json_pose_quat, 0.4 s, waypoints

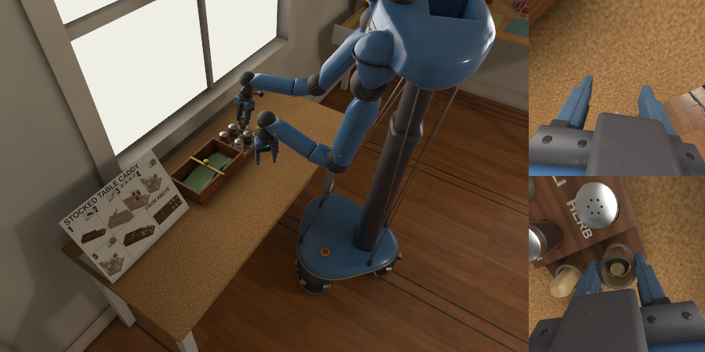R 607 -144 844, 9 14 -99, 84 -54 0, 45. L 421 138 882, 0 0 -100, -90 -43 0, 62. Base. Camera 164 1269 2050, 15 -66 -74, -97 -24 1
{"right": {"position": [0.607, -0.144, 0.844], "rotation": [0.040, -0.875, -0.476, -0.074], "gripper": 0.045}, "left": {"position": [0.421, 0.138, 0.882], "rotation": [0.000, 0.844, -0.536, -0.001], "gripper": 0.062}, "base": [0.000, 0.000, 0.000]}

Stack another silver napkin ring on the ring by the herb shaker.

{"right": {"position": [0.607, -0.144, 0.834], "rotation": [0.045, -0.875, -0.475, -0.078], "gripper": 0.035}, "left": {"position": [0.421, 0.138, 0.883]}}
